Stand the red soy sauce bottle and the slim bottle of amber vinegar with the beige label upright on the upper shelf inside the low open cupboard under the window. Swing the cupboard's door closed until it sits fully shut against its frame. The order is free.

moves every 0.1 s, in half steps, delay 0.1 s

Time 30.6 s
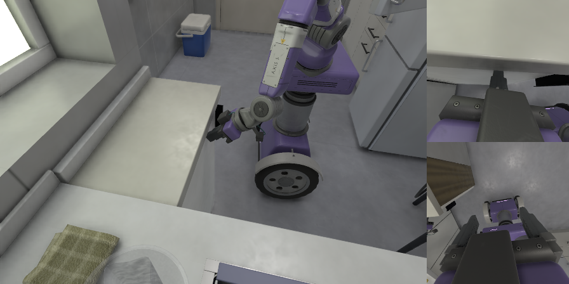C545 R501564517500600500514500599094e568505550 L495639393433571523532500595000e554531409

hold
hold
L512492497501500502540
L534484493501500502540
L559476485500500500540
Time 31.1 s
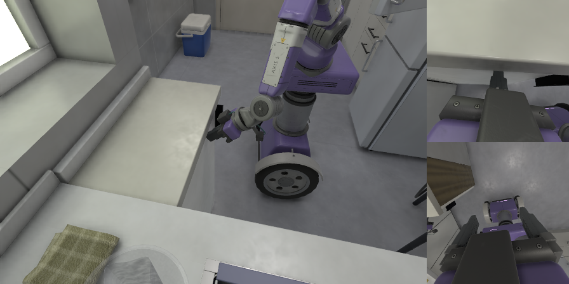C545 R501564517500600500514500599094e568505550 L497638393433570523532500595000e556530409

L568470481500500500540
L557474486500500500540
L541482490500500500540
L522490495500502500540
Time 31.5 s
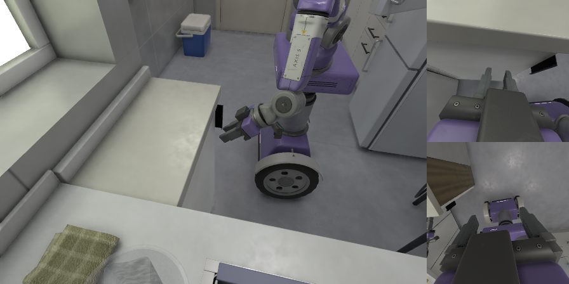C545 R501564517500600500514500599094e568505550 L509632390433570523532500595043e562524410

L506498500500502500540
L500502500500500500529
hold
L500500500
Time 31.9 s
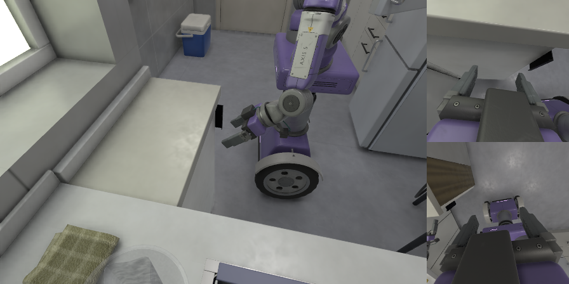C545 R501564517500600500514500599094e568505550 L511631389433570523533500595094e563524410

hold
hold
hold
hold
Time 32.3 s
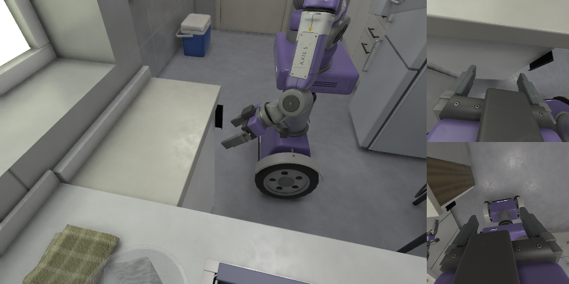C545 R501564517500600500514500599094e568505550 L511631389433570523533500595094e563524410

hold
hold
hold
hold
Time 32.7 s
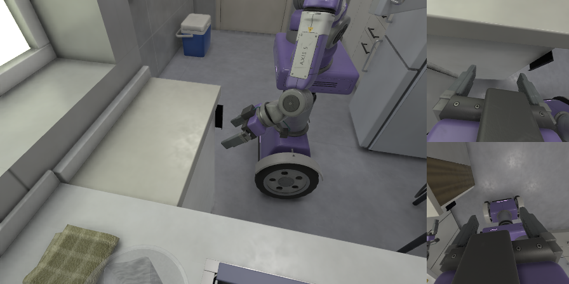C545 R501564517500600500514500599094e568505550 L511631389433570523533500595094e563524410

done
